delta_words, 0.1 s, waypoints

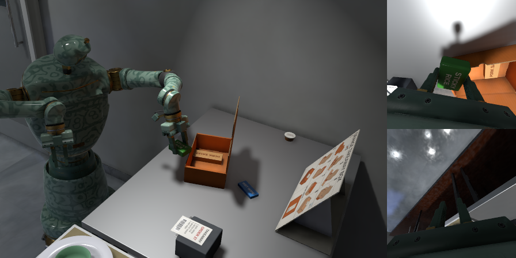R -454 886 1097, 14 93 -35, 93 1 37, 26. L -2 848 1181, 25 94 -22, 65 1 76, 55. Base. Camera 980, 3 54 84, 100 -6 0

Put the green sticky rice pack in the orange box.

R down 1 tipaway 0 L right 52 up 5 away 9 ccw 19 tipright 1 close 3 B500500500
